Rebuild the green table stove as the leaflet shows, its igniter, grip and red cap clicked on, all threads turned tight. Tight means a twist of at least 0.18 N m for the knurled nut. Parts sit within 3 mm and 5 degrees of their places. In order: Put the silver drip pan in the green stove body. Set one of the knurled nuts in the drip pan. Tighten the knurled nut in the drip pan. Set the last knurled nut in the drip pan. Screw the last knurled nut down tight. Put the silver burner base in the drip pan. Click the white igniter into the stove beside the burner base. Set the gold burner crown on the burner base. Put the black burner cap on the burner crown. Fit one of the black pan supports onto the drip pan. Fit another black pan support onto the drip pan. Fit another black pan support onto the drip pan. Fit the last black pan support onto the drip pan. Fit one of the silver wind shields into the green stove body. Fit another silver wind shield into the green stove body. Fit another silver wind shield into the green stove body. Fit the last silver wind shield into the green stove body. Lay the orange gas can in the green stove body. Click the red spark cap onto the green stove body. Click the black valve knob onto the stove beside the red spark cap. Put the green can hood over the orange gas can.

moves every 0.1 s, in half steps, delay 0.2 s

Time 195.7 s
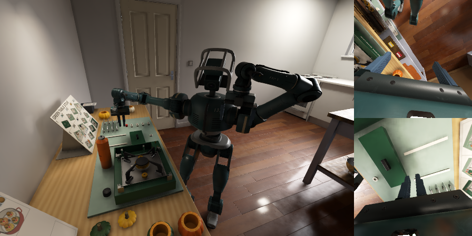C525 R411626483500600499403500474015e435599547 L568578408500600500592500460110e640542417

R441514591501494502500e535472548
R441512593501494502500e534466540 Le500500500
R441514591501494502500e529456529
R443518588501494502500e523464520
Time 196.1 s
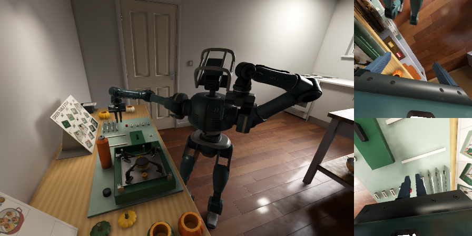C525 R399629503500600500405500470015e443597558 L568578408501600500592499460110e640542417

R447520581500494500500
R457524568500496500500
R467528553501498502500
R479528532501498502500
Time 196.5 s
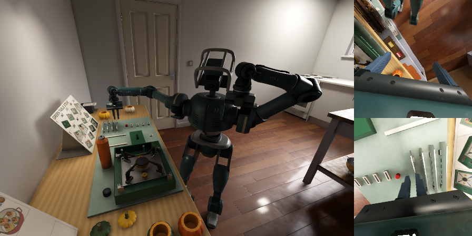C525 R386633522501600500406500465015e448590563 L568578408501600500592499460110e640542417

R491524513
R497516503
hold
R500502500
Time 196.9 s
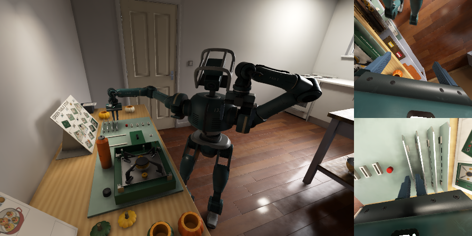C525 R383639528500600500407500464015e449590564 L568578408500600500592499460110e640542417

hold
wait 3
R500508500
R500518500
R501526502500498500500
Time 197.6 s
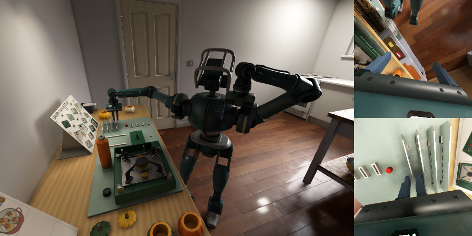C525 R382639528500600500407500464015e449590564 L568578408501600500592499460110e640542417

R501530502
R501528502
R500520500
R500510500
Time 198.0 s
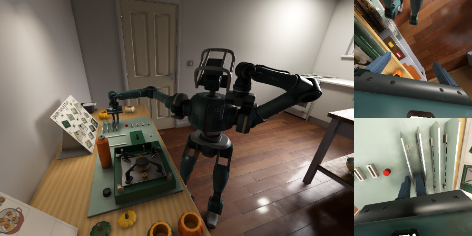C525 R383645529500600500407500463015e449591564 L568578408501600500592499460110e640542417

hold
hold
R500500500500500500486
hold
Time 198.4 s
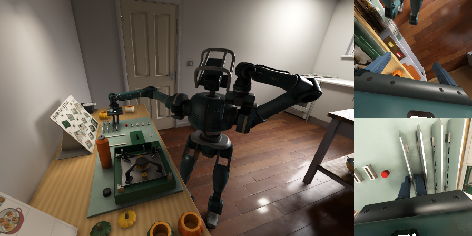C525 R383647529500600500407500463015e449591564 L568578408501600500592499460110e640542417

hold
hold
hold
hold
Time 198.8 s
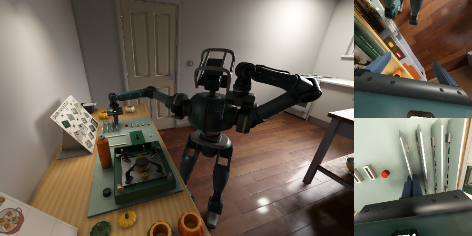C525 R383647529500600500407500464002e449591564 L568578408501600500592499460110e640542417

R500488500
R502476499e497504499
R504466498
R507460492
R519464480
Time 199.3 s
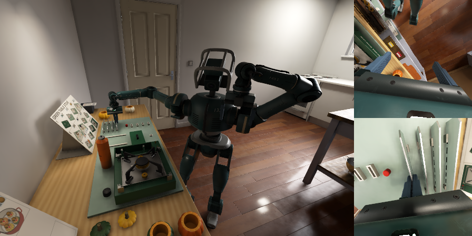C525 R383644529500600500407500463002e449591564 L568578408501600500592499460110e640542417

R532470463
R545472449
R555472437e501504502
R562474428
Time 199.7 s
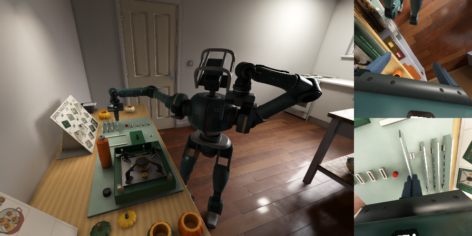C525 R388636523499600500407499464002e450590565 L568578408501600500592499460110e640542417

R565476422
R568476423
R568476423
R569478420e474492472
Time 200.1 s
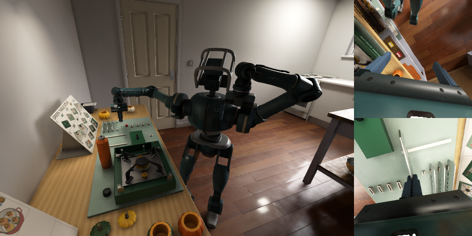C525 R400631509499600500407499464002e450590564 L568578408501600500592499460110e640542417

R569478420e468494464
R569478420
R570478422499500498500
R570478422
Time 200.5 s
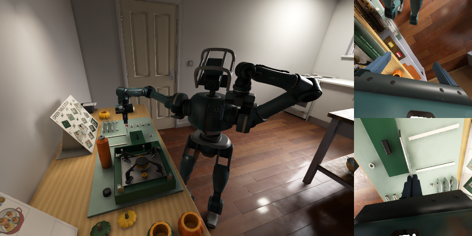C525 R417626490499600501407499464002e445589559 L568578408501600500592499460110e640542417

R567478421
R567478421
R570478422
R568480423
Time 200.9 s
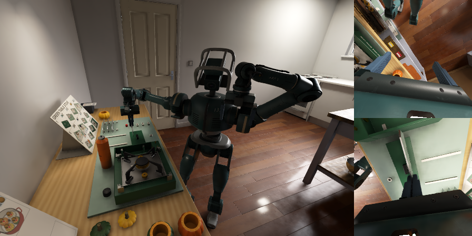C525 R432621472500600500407500464002e434591545 L568578408501600500592499460110e640542417

R564480424e471504392 Le500502500
R565478426e483486396
R569476424e490478397
R570478422e499474393
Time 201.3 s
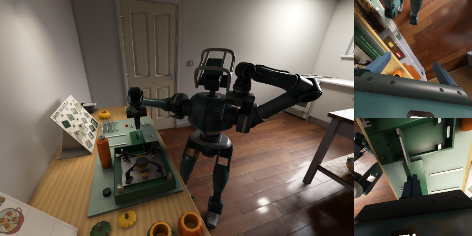C525 R447616455500600500407500464002e426595522 L568578408501600500592499460110e640542417

R567478421e508460402
R568478423499500498500e517444413
R570478422e525436420
R570482422e535432422
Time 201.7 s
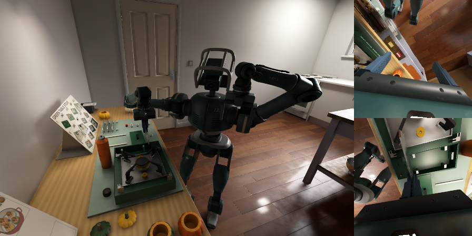C525 R463611438500600501407500464002e425588498 L568578408501600500592499460110e640542417

R570486422e542432428
R564496424e544452429
R562508428e544478427
R551526439e535498438
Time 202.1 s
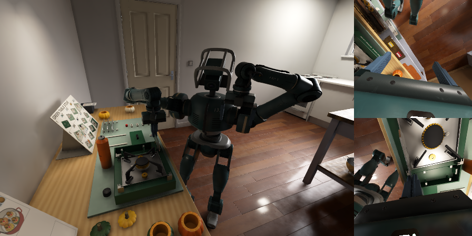C525 R478608421500600501407500464002e433573481 L568578408501600500592499460110e640542417

R540540453
R527550468
R515554480
R507546490
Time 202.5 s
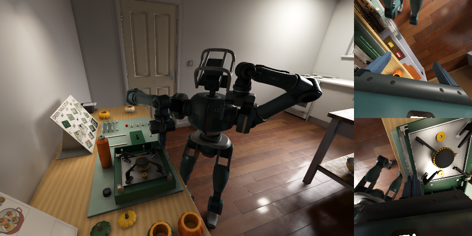C525 R488613410500600501407500464002e441571467 L568578408501600500592499460110e640542417

R501534497
R500518500
R500508500
hold
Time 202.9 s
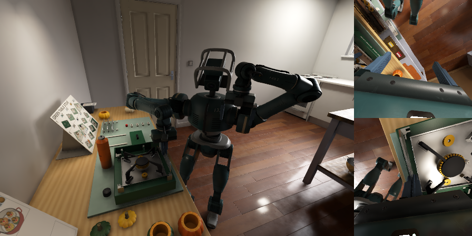C525 R490624407501600500407501464002e441576464 L568578408501600500592499460110e640542417

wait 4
R498502501
R499504503
R499506503498502501500
R501506502
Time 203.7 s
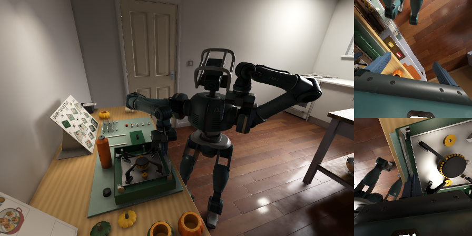C525 R490624407501600500407501464002e441576464 L568578408501600500592499460110e640542417

R501506502
R500508500
R499508498
R500508500
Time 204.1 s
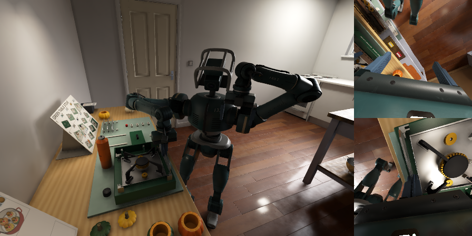C525 R490626407500600499407500465002e440577464 L568578408501600500592499460110e640542417

hold
hold
hold
R499504498497498499500
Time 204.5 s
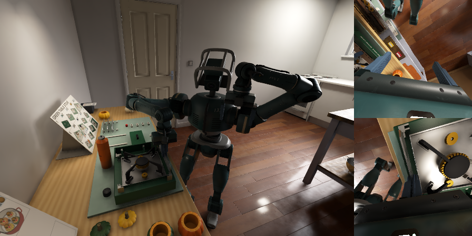C525 R490626407500600500407500465002e440577464 L568578408500600500592499460110e640542417

R498504496497496499500
hold
hold
hold
R500508500
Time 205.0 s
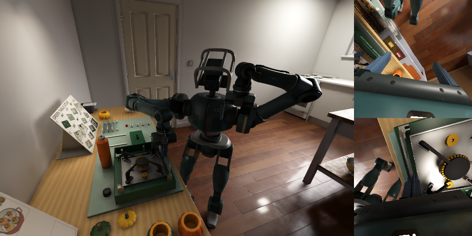C525 R490627407501600499407500463002e440578464 L568578408501600500592499460110e640542417

R500514500
R500520500
R499520498
R499518498
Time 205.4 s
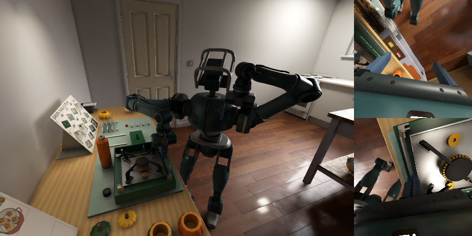C525 R490629407500600499407500463002e440578464 L568578408501600500592499460110e640542417

R500514500
R500508500
hold
hold
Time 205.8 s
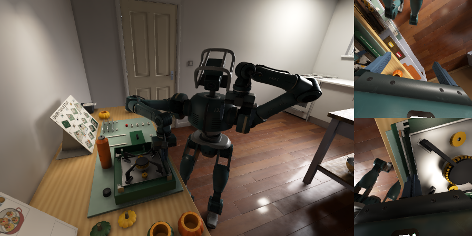C525 R490633407501600499407500463002e440580464 L568578408501600500592499460110e640542417

R499504498500498500510
hold
R500502500
hold
hold
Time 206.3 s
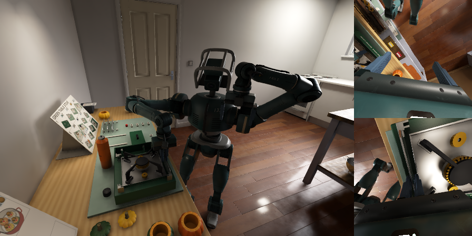C525 R490633407501600499407500463012e439580464 L568578408501600500592499460110e640542417

hold
R500488500
R500474500
R498460501
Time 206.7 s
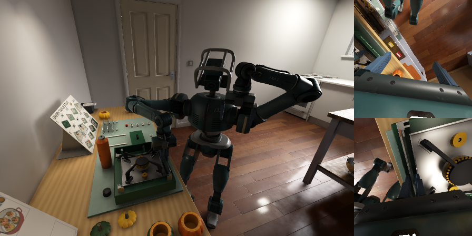C525 R490633407501600499407500462012e439580464 L568578408501600500592499460110e640542417

R495450504
R487452515
R473460528502502499504
R457470546e471488553
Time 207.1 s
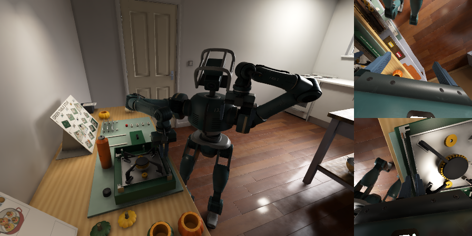C525 R489625407501600499407500462012e440577465 L568578408501600500592499460110e640542417

R443480559500500500500
R431492571
R427500575
R426506578
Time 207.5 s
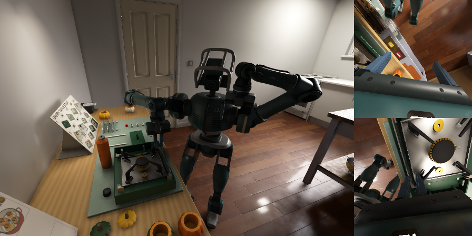C525 R481618417501600499407500463016e434575476 L568578408500600500592500460110e640542417

R426510578
R426512578
R425512576
R424512579
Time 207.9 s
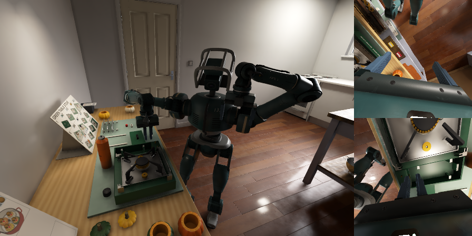C525 R464619434501600498407500463016e426581498 L568578408500600500592500460110e640542417

R426512578
R425512576
R424514579503500501500
R426514578
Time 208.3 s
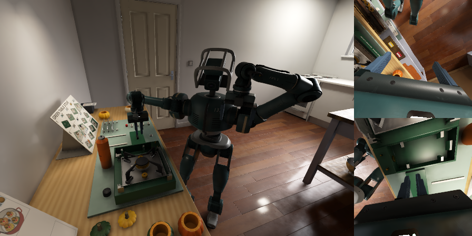C525 R449621449501600499407500463016e426589520 L568578408500600500592500460110e640542417

R425512576
R425512576e530532565
R426512578e530534552
R426512578e529526548
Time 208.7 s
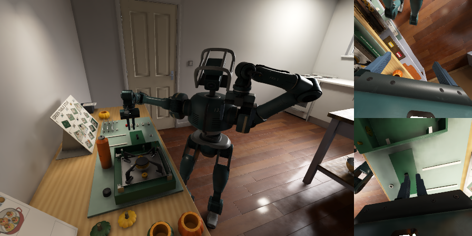C525 R431624468501600499407500463016e431596539 L568578408500600500592500460110e640542417

R427512575e531506549
R426512578e531490548
R423512577e528476542
R425512576501502502500e525472535
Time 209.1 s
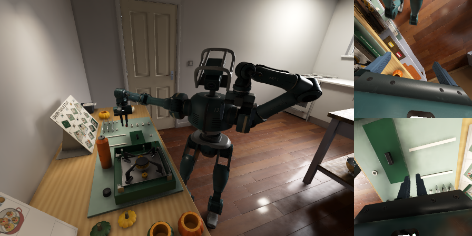C525 R414627486501600499407501463016e438601551 L568578408501600500592499460110e640541417

R425510576e521464526 Le500498500
R425512576e520458519
R427514575501500502500e511470510
R428516573e503486501
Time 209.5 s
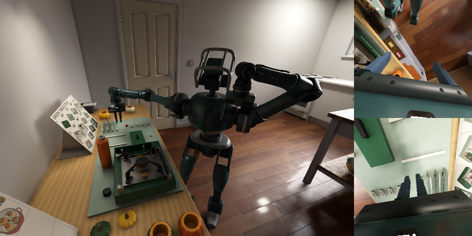C525 R397629503501600500407501464016e444595559 L568578408500600500592499460110e640541417

R432520567e495494494
R444524554501500502500e491500491
R457526542e491502491
R474528525e496506495
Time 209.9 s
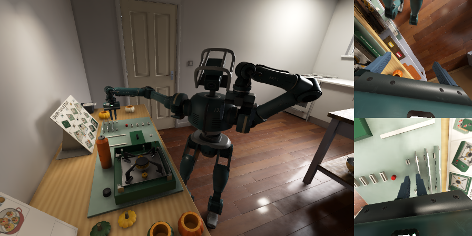C525 R382633519501600500407500464016e444591559 L568578408500600500592499460110e640542417

R487526510e497504497
R495516502
R499508498
hold
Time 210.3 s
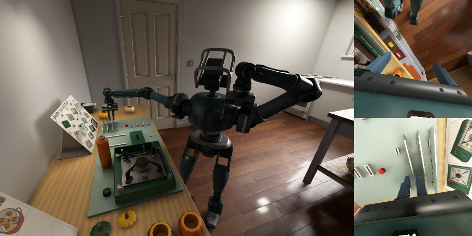C525 R375638526500600500407500464016e443591558 L568578408500600500592499460110e640542417

hold
hold
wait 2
R500508500
R500518500
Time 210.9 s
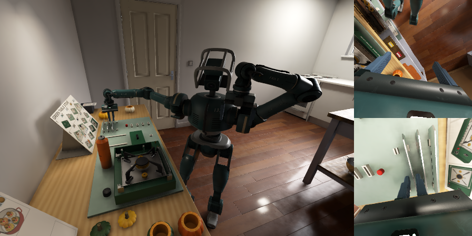C525 R375639526500600500407500464016e443591558 L568578408501600500592499460110e640542417

R498526501
R499530503
R500526500
R500520500
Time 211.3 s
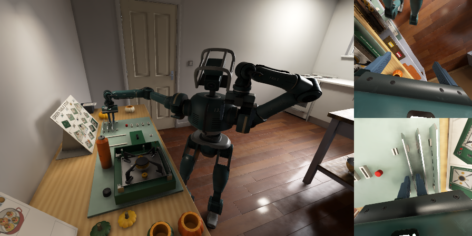C525 R375643526500600500407500464016e443591558 L568578408501600500592499460110e640542417

R500510500
hold
R500500500
R500500500500500500484
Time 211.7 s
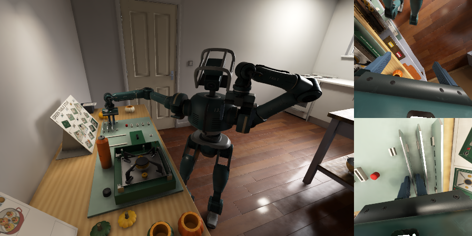C525 R375647526500600500407500464016e443592558 L568578408501600500592499460110e640542417

hold
hold
hold
hold
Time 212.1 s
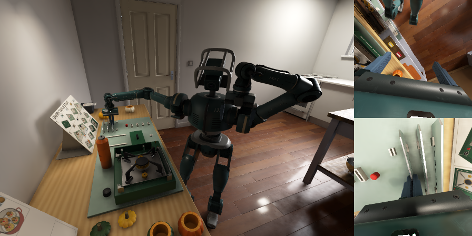C525 R375647526500600500407500464003e443592558 L568578408501600500592499460110e640542417

hold
R500488500
R500476500
R505464498500502500500
R511460491500504500500
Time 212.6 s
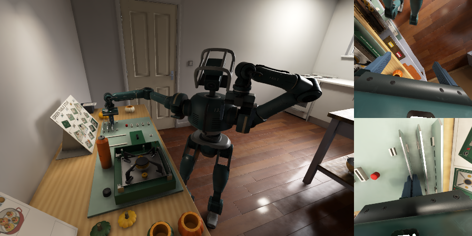C525 R375646526500600500407500464002e443591558 L568578408501600500592499460110e640542417

R523464474500506500500
R536470459500510500500e505502506
R551472444500516500500e505502506
R562472430499518498500e504502505
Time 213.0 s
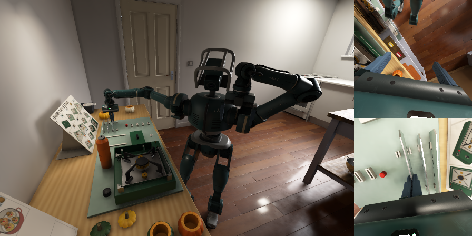C525 R378638523499600500406500466002e444590559 L568578408501600500592499460110e640542417

R570476422499520498500e500500500
R571478419499522498500e491502491
R571478419499524498500e487504486
R572478417499524498500e481502478
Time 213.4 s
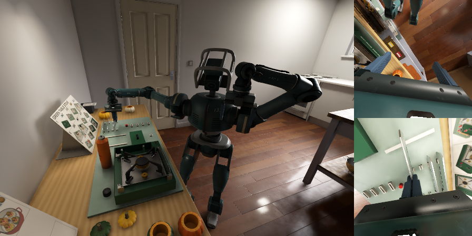C525 R391633509499600500402499480002e445591560 L568578408501600500592499460110e640542417

R571480415499526498500e475502470
R569480416500526500500e467508458
R566480415500526500500
R566480415499528498500
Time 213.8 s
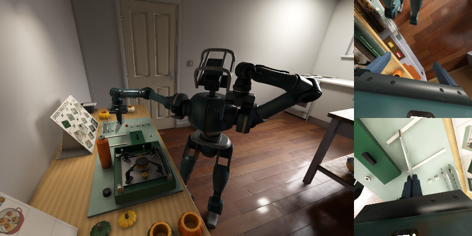C525 R407628491500600500400500498002e441591555 L568578408501600500592499460110e640542417

R566480413499528498500
R565480411499528498500
R562480410499530498500
R560480411500530500500
